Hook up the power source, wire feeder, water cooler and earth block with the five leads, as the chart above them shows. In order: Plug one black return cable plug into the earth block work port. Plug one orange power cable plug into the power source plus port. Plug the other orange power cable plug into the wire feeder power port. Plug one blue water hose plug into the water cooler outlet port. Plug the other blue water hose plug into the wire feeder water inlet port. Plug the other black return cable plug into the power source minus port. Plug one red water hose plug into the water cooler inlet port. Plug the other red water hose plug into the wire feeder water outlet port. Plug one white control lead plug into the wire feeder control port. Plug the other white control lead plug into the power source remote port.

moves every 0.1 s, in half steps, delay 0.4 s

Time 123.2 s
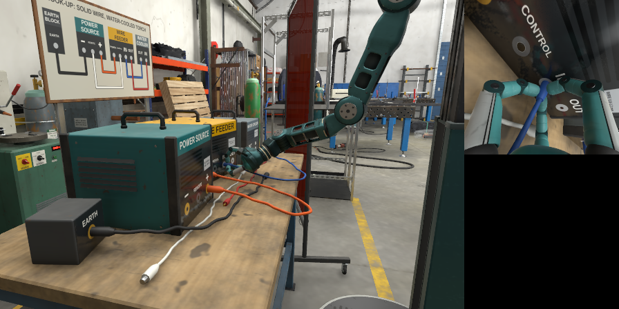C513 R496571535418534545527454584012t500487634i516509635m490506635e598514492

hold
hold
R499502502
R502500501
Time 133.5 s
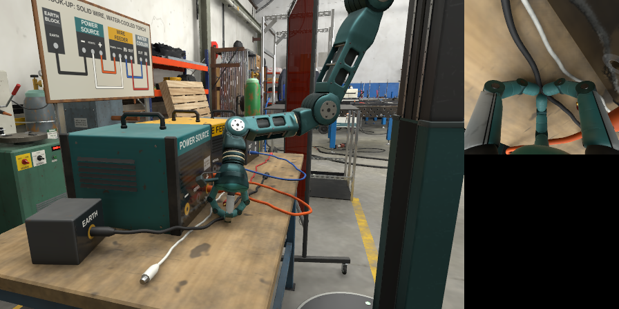C513 R497583437488599506497493600008t500487636i510506637m489506636e566511468

R488504429
R490504437
R493504455
R495504469t500509494
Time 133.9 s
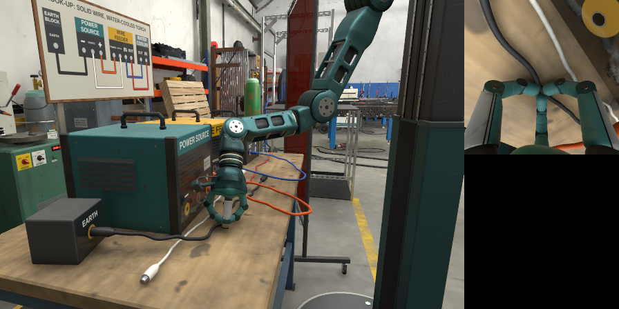C513 R495583427488599506497493600008t500487637i510506637m489506636e561508463

Rt500505496i492495493m507496494
R500504494t500497498i501501497m499501498
Rt500492500i508505499m493504500
Rt500491501i509505500m491505501
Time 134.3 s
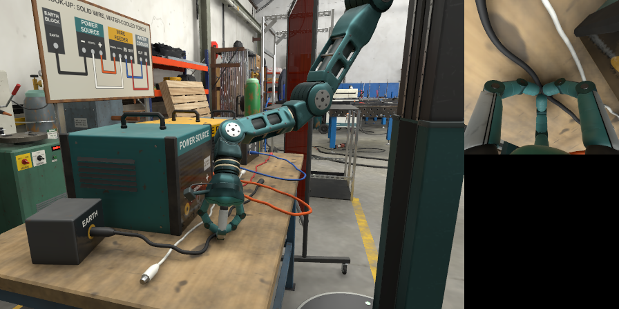C513 R493583414488599507497493600008t500487637i510506637m489506636e555503455

Rt500491502i508505500m490506502
Rt500493502i504503501m492505502
Rt500495502i501501500
Rt500496502
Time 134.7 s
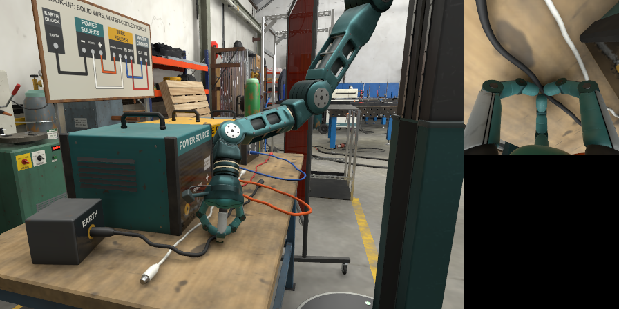C513 R493583412488599506497493600012t500485634i512507636m489507634e554502454

Rm497502502
Rt500502500i498499499m501500500
Rt500506498i494496496m506497497
Rt500509496i490494493m510494494
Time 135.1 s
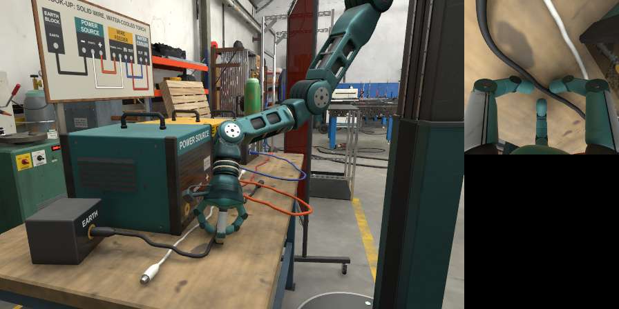C513 R493583412488599506497493600029t500477636i520511636m480511635e554502454

Rt500508496i490494494m510494494
Rt500496502i504502503m497502503
Rt500494504i508504506
Rt500493504i509505506
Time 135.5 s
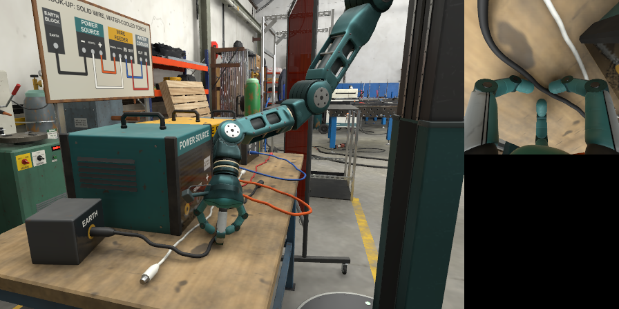C513 R493583412488599506497493600027t500479635i518510635m480511635e554502454

Rt500494504i504502502
R500500500t500493503i502501500m496502502
R499492499t500490503i503502499m494504502
R500480500t500490502m495503500
